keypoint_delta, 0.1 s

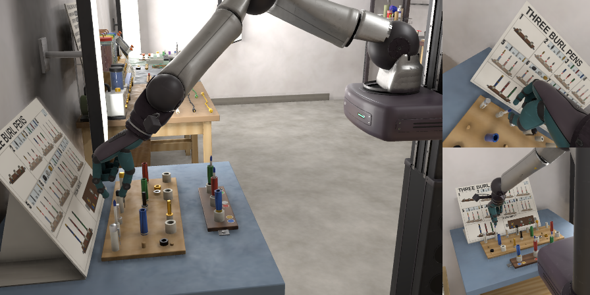R -233 399 897, -3 100 0, -99 -3 -14, 9, tips 15 30 124, 15 64 125, 6 43 74, -10 40 66, -21 39 59. Base. Camera 514, 0 32 95, 100 1 0

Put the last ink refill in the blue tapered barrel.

R500521499493500499502500501t500500500i500500500m500500500r500500500l500500500 B500500500
